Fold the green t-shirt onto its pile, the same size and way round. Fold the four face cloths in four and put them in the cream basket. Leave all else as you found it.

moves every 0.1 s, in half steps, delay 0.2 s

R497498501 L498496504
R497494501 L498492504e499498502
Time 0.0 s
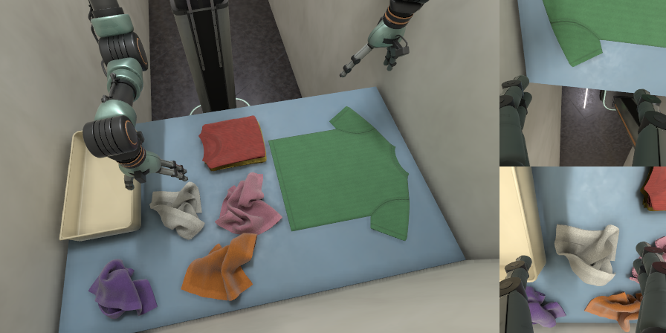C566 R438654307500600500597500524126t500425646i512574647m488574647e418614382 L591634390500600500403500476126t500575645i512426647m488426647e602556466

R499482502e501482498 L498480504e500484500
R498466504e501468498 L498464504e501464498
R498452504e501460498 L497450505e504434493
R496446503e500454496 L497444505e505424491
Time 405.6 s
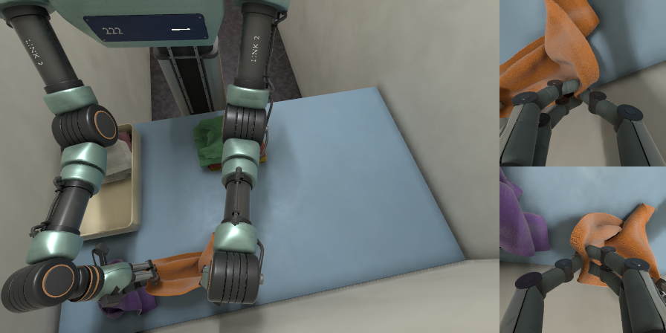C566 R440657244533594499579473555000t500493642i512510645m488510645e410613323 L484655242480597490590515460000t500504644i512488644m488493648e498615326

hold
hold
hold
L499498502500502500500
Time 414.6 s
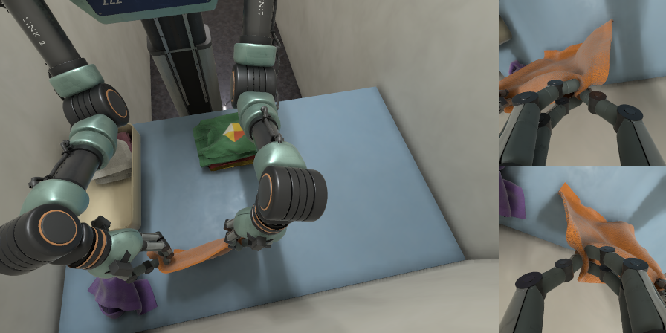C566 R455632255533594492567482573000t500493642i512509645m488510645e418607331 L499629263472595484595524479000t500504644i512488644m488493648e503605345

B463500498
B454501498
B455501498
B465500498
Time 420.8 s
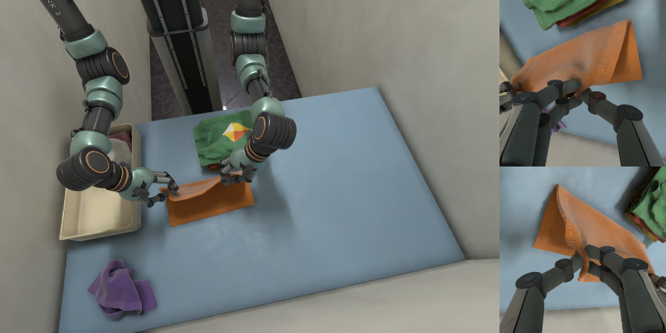C566 R445662300541591507561467572000t500493642i512510646m488510645e405619373 L489659309456589488589541480000t500503644i512488644m488493648e500619393

R503528495495496497500 L504528500506494494500
R503526490497496501500 L503528495
R504524489500498504500 L503528490499498497500
R507524488503498506500 L504528484497498496500
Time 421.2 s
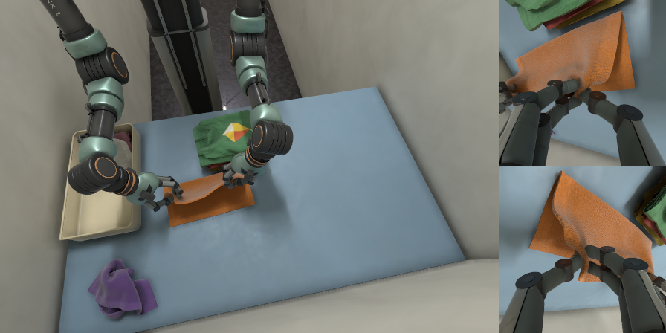C566 R446668298543590505557468576000t500493642i512510646m488510645e404619374 L490666309460591490591538486000t500503644i512488644m488493648e500619393

R506524485505498507500 L506526481497500496500
R503522486504500509500 L506524481497500496500
R503520486502500508500 L505524482497498496500
R503518490498500504500 L503522486498498495500
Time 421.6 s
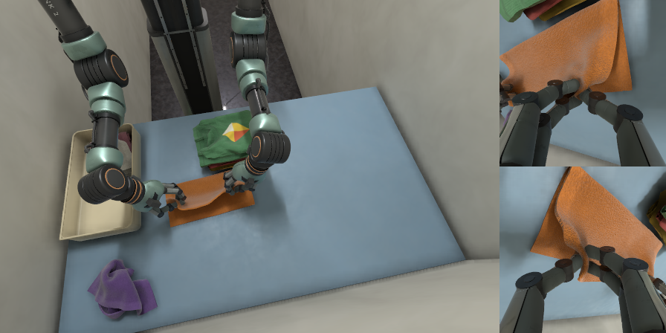C566 R447674296540591508557469576000t500493642i512510646m488510645e405617369 L491672305462592489592536486000t500503644i512488644m488493648e500619391

R502516492496500500500 L502520488
R501514494494502499500 L501518489499500497500
R501514494494502499500 L503518490499500497500
R502514496494500499500 L502518492500500496500
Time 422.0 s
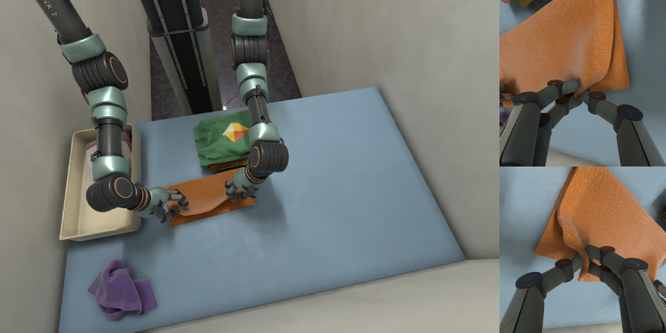C566 R448679293537593508558471576000t500493642i512510646m488510645e406616365 L492677302465593488593533487000t500503644i512488644m488493648e501617388

R502512496494500499500 L501516494
L499508497
R500500500
L501498503
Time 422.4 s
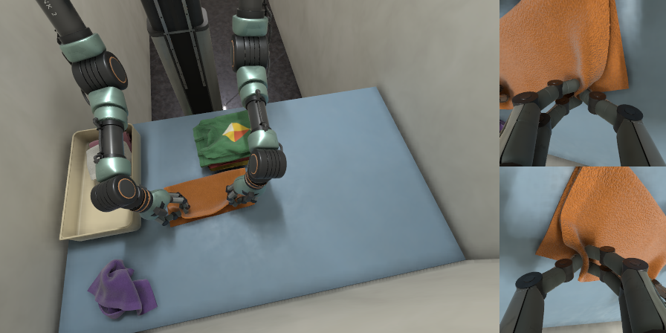C566 R449682291538593503559474577000t500493642i512509645m488510645e406616366 L493682299467594488594531487000t500503644i512488644m488493648e501616385

hold
hold
R496482503i500481490m500481490 L501484503t500475484m500526486
R493470501t500509494i500492495m500492495 L505470503t500488491i500505497m500514492
R495474502t500485503i500514501m500513501 L505474503t500514501i500488502m500489499
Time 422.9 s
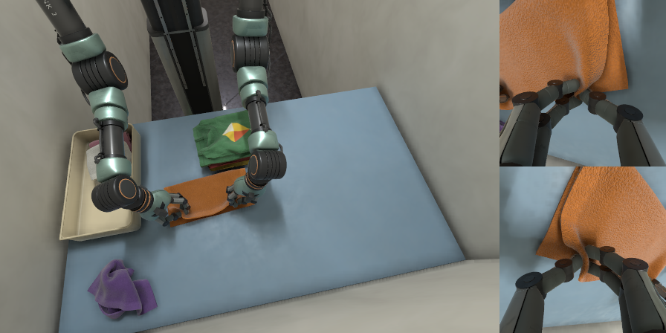C566 R449682291538593503559474577000t500493642i512509645m488510645e406616366 L493682299467594488594531487000t500503644i512488644m488493648e501616385

R496488503t500468504i500527502m500527502 L503488504t500531502i500475503m500471499
Rt500464503i500531501m500531501 L499494502t500532503i500473503m500469500
R500496500t500474501 L500496500t500528501m500474500
R500496500t500490500i500511500m500511500 Lt500513500i500492500m500488500
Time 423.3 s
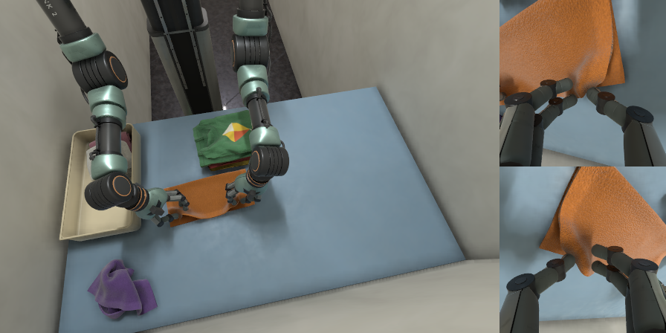C566 R448678291538593503559474577033t500475645i512525647m488524647e406616366 L494678300467594488594531487027t500521645i512474646m488479647e502617385

Ri500503500 Lm500496500
hold
L501496503
hold
R497496501
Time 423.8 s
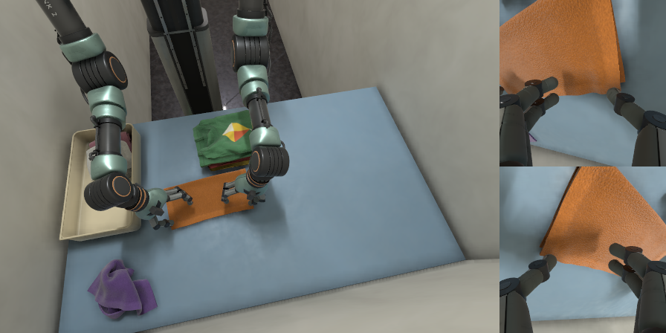C566 R448677291538593503559474577066t500458646i512541647m488541647e406616366 L494677299467594488594531487061t500539646i512462647m488462647e502616385

L501496503
R497494501 L501494503
R496490503 L501490503
R496484503 L504484502
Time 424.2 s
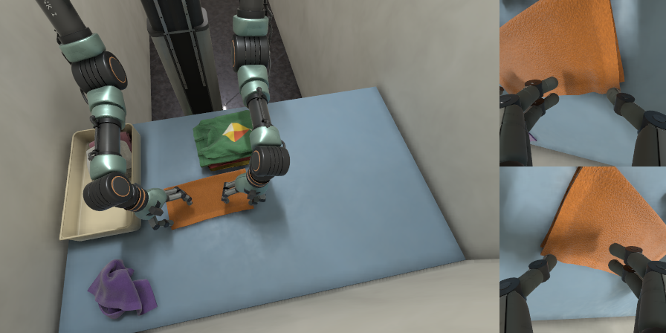C566 R447677290538593503559474577066t500458646i512541647m488541647e406616366 L494677299467594488594531487061t500539646i512462647m488462647e502616385

R495474502 L505474503
R493466501 L507466504
R491460500 L509460505
R491460500 L509460505
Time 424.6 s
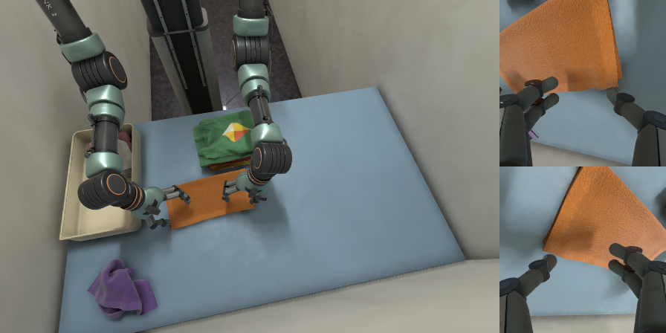C566 R446673290538593503559474577066t500458646i512541647m488541647e406616366 L495673300467594488594531487061t500539646i512462647m488462647e502617386

R494474499 L505474503
R497488501
hold
hold
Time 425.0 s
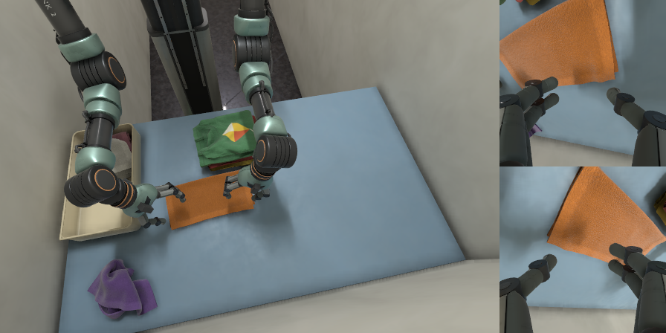C566 R445667290538593503559474577066t500458646i512541647m488541647e405616366 L497667300467594488594531487061t500539646i512462647m488462647e503617386

L511482497497502496500
L522466494493504492500
L526458489491504491500
L524462490491504491500
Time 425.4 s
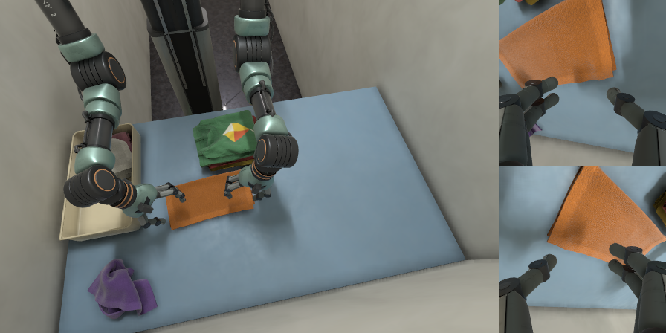C566 R445667290538593503559474577066t500458646i512541647m488541647e405616366 L498665299469594487595529486061t500539646i512462647m488462647e503617386

L525462488491504491500
L525462488493502492500
L526460489493502492500
L523464492493504492500
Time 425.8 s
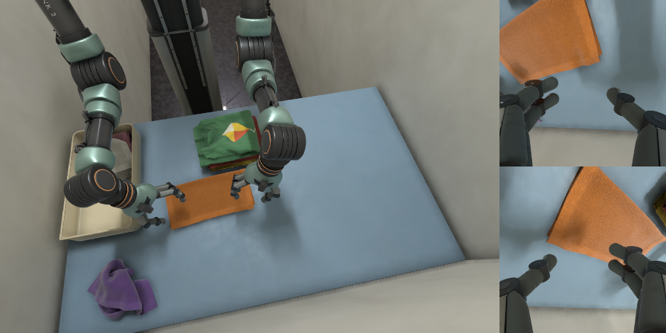C566 R445667290538593503559474577066t500458646i512541647m488541647e405616366 L504657297475595482596522481061t500539646i512462647m488462647e504616385

L514476496495502493500
hold
L499498502
hold
